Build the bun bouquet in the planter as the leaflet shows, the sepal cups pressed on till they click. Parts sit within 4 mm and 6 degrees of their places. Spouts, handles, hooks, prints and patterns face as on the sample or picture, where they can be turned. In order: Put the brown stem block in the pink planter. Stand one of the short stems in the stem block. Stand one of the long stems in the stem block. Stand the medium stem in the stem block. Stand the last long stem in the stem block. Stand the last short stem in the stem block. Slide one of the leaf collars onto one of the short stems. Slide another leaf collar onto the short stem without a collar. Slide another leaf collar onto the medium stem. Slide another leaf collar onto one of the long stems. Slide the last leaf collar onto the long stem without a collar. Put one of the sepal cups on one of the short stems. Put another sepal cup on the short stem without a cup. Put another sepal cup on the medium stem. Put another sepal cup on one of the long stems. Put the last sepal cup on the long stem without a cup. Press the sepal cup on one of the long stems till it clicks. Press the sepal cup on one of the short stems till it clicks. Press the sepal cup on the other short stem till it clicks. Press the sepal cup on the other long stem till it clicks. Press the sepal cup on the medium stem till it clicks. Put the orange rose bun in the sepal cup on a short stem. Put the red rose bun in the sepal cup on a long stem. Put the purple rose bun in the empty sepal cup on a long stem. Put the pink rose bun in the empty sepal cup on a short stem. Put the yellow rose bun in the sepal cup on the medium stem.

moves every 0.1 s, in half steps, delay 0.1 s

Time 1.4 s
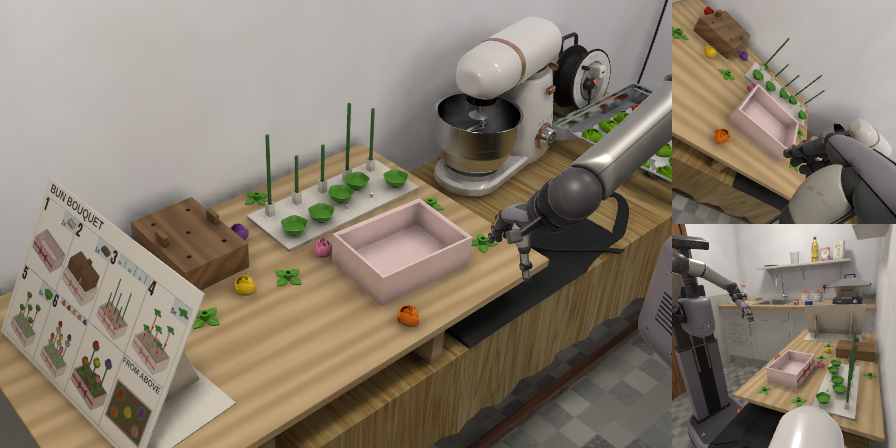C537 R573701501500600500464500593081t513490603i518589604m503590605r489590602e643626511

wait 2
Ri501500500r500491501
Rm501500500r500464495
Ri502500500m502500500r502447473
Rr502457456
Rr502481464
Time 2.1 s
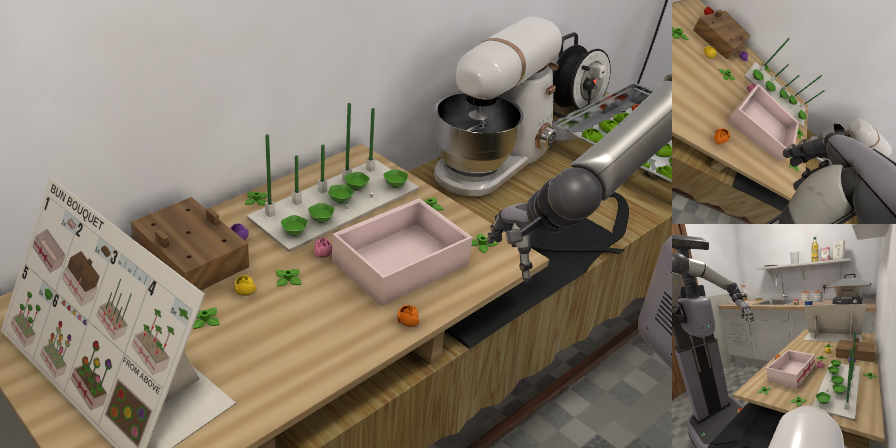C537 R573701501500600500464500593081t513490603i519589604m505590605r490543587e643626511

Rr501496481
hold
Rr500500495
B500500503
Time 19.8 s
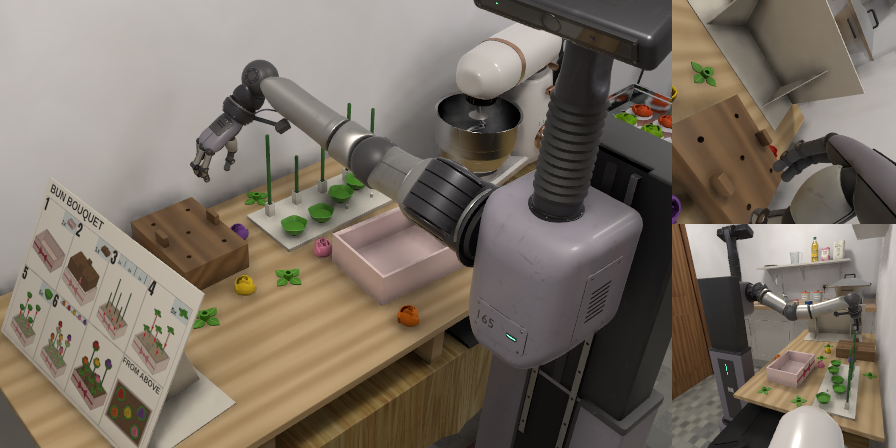C537 R447723587487598515424500435038t513514605i520564605m505565605r492534556e522693550

R500546498e496546500
R500546498e496546500
R500544496e496546500
R500544496e498544500
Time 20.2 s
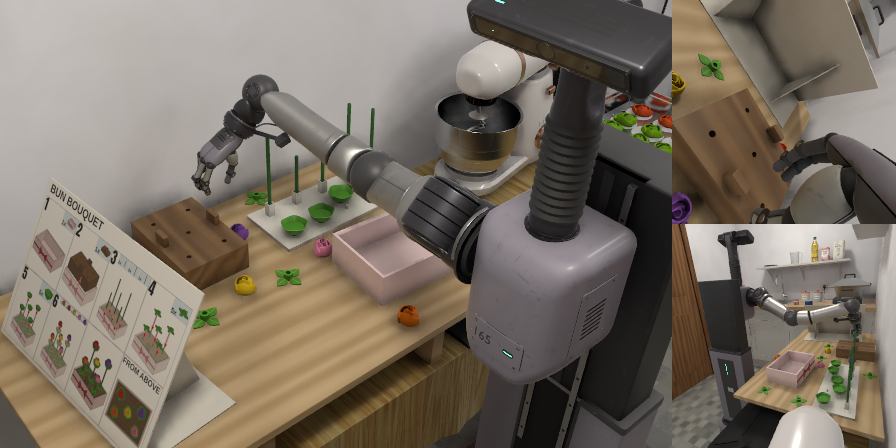C537 R446731587487598515424500435038t513514605i520564605m505565605r492534556e522700550

R500538496e498542502
R500530498e496538502
hold
hold
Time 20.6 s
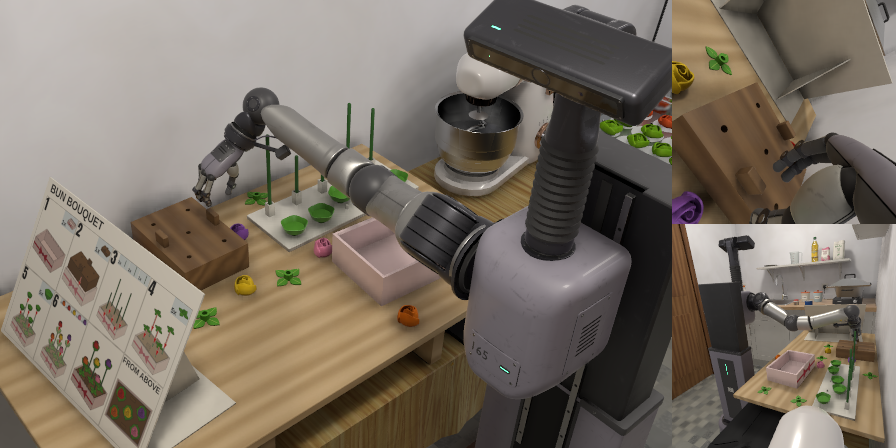C537 R446736587487598515424500435038t513514605i520564605m505565605r492534556e522707550

hold
R502498496
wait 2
R494502492
R489504485498498500500
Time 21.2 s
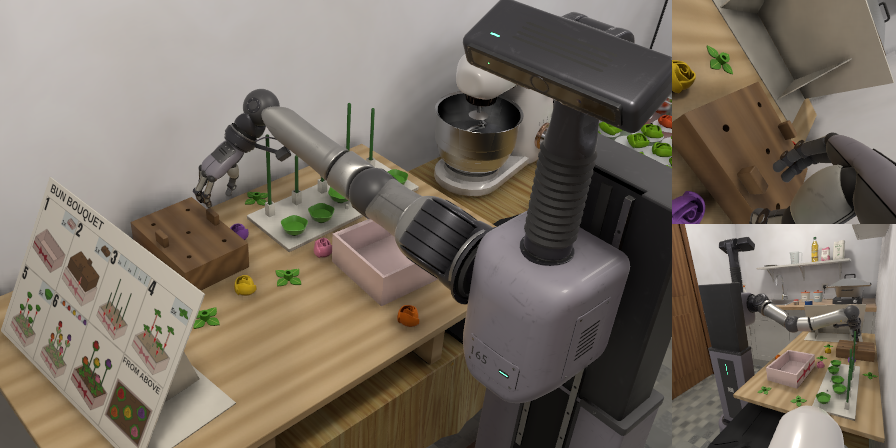C537 R446736587487598515424500435038t513514605i520564605m505565605r492534556e522707550

R483506481
R483506481
R487504485
hold
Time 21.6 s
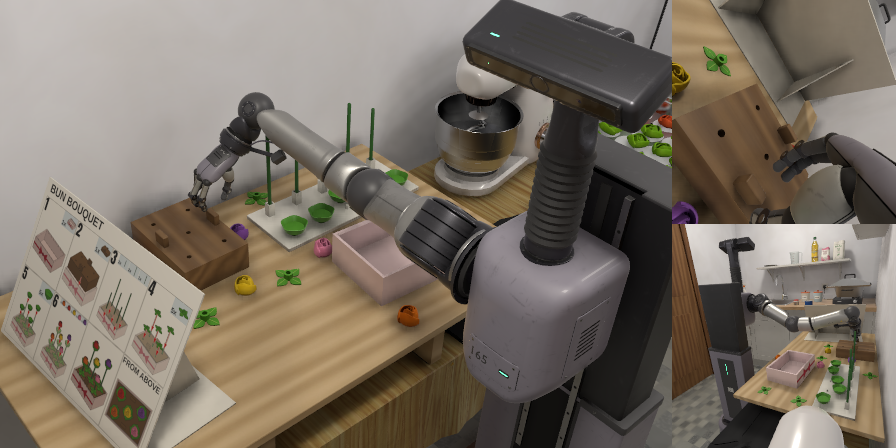C537 R444737585487598514425500434038t513514605i520564605m505565605r492534556e521708550

hold
hold
hold
R500512498t500505500i500495500m500495500
R500524498
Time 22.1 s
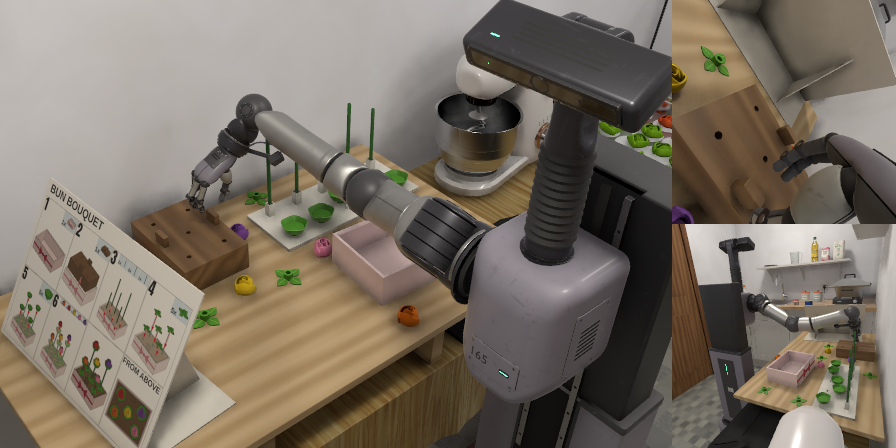C537 R443738584487598514425499434036t513515605i520564605m505564605r492534556e521708550

R500538498t500505500i500495500m500495500
R500544498502502498500t500505500i500495500m500495500
R500542496t500504500i500495500m500495500
R500534496t500505500i500494500m500495500
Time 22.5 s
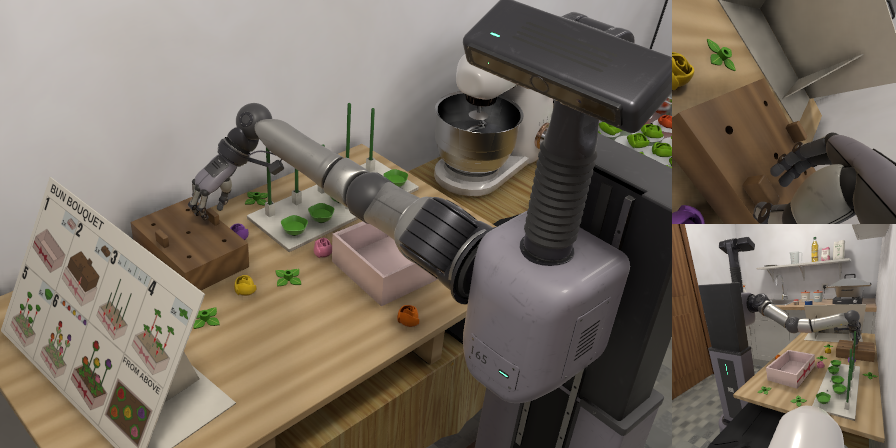C537 R443744584488598515425500434023t513521605i520557606m505557605r492534556e521709549

R500522496t500505500i500494500m500495500
Rt500505500i500494500m500495500
R502504498t500505500i500494500m500495500
R502504500500500500500t500500499i500494500m500495500
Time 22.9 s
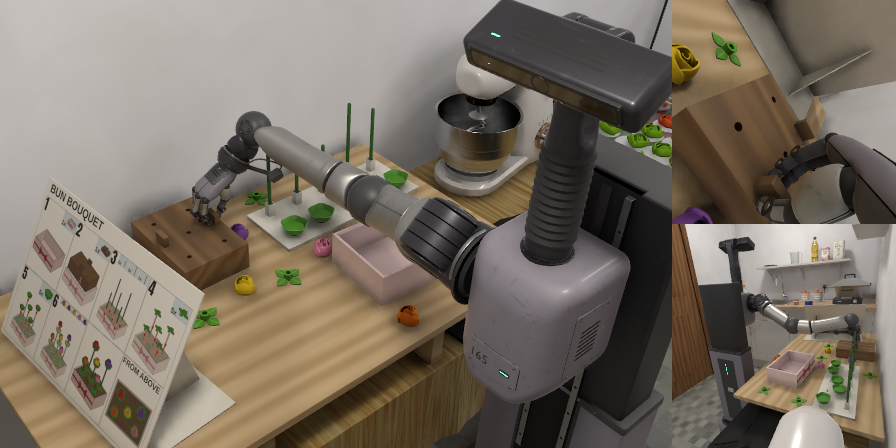C537 R443746584488598515424500434013t513525605i520551606m505551605r492534556e521710549

Ri500493500m500495500
Ri500493500m500495500
Rt500501500i500494499m500495500
Rt500510498i499493497m500496498r500500499
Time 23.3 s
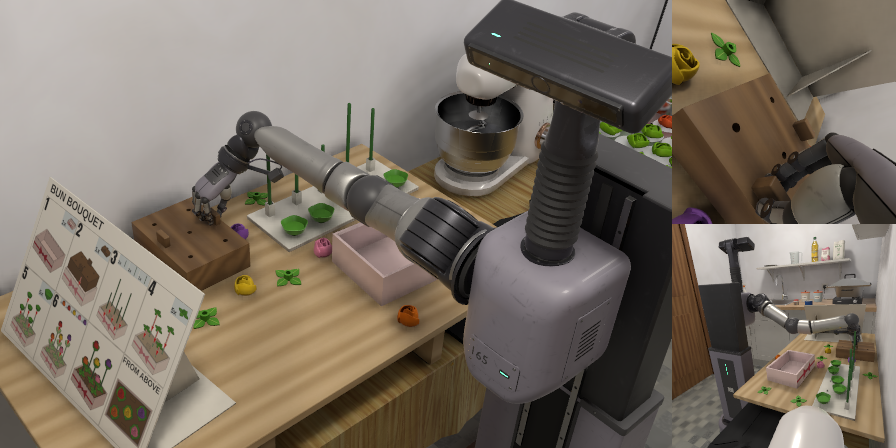C537 R443747584487598514425500434010t513523604i520544606m505545606r492534556e521710549

Rt503530488i496486493m499489492r500500498
Rt506544474i494479488m498482487r500500497
Rt508547468i493477485m498480485
Rt508547468i492475485m498479486r500500498
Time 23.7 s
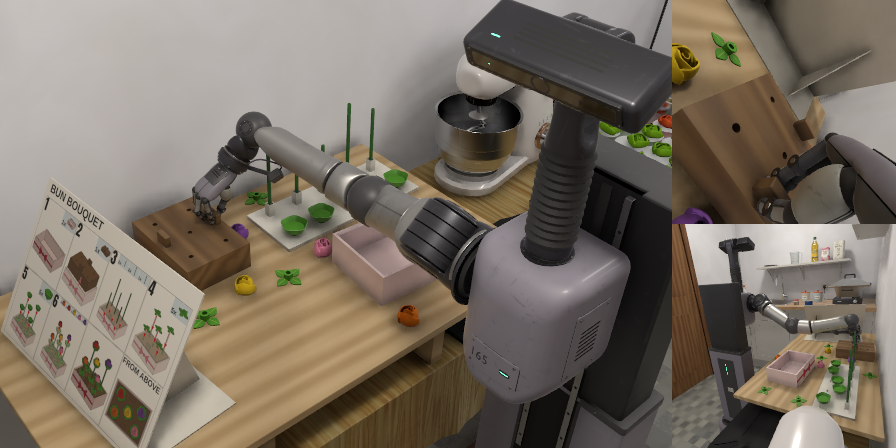C537 R443747584487598514424500434006t513525604i520543606m505543604r492534553e521710549

Rr500500498
Rr500500498
R502500498500500502500r500500498
R504492500496498504500
R504482500492496510500r500500498e496504498
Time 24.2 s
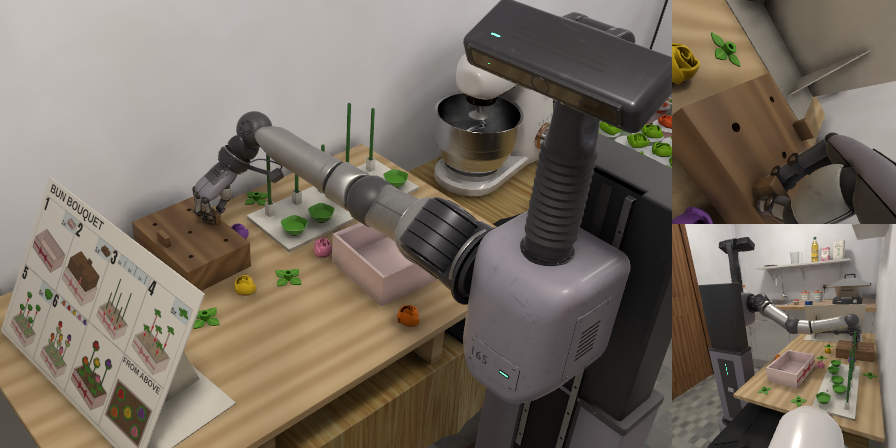C537 R443747584486598513425499434005t513526604i520543606m506544605r492534550e521710549

R504468500487496515500
R504452498485496519500t506542474i492477487m498481487r500501498
R504442496485500519500t505536482i494480490m498484490r500501498
R507424486489510516500t505535482m498482489
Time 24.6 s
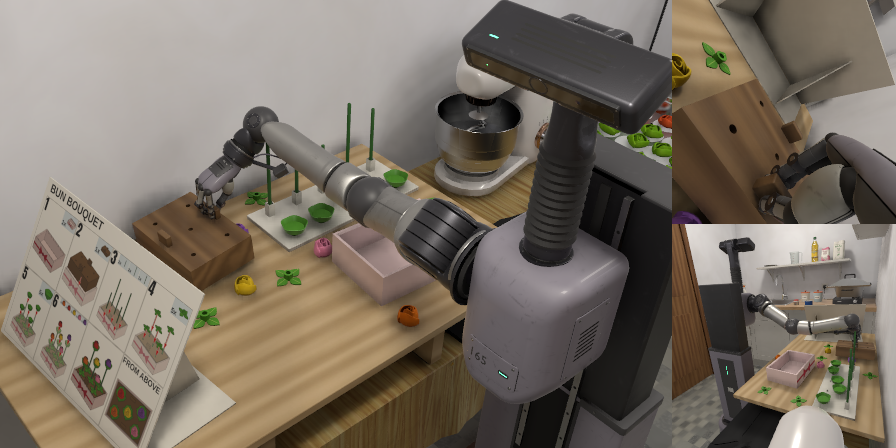C537 R443741584478597506426487434006t511527604i521544606m505546606r492535548e521711549

R509402472494524510500t507538478i493478488m498479485r500501499e536518504
R514382457496536504500t509541474i492475486m497476482e548522502
R519374445498542502500t511544470i492473484m497473480r500501499e544520502
R521372435500546502500e540512504
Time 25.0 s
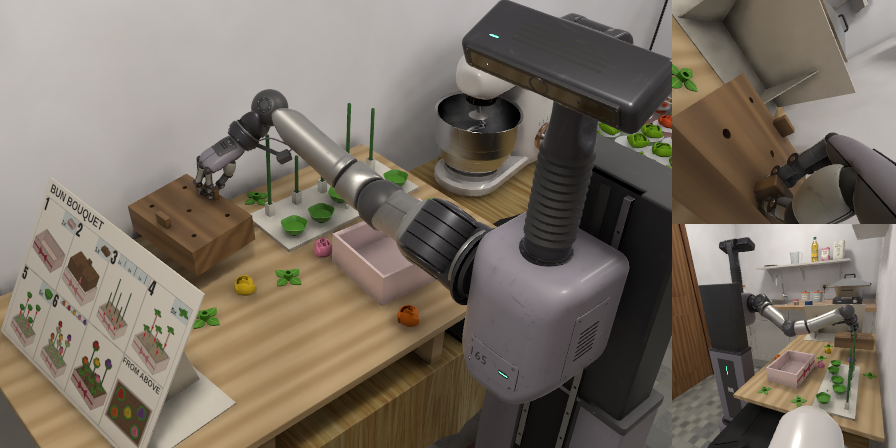C537 R445725579475597507417483446005t510527603i520543606m506546606r492536547e528714549

R521376429500546502500i491474484e530506503
R522378423500546502500e520494507
R524378421498546502500e508486508
R524382421498546502500e496476510
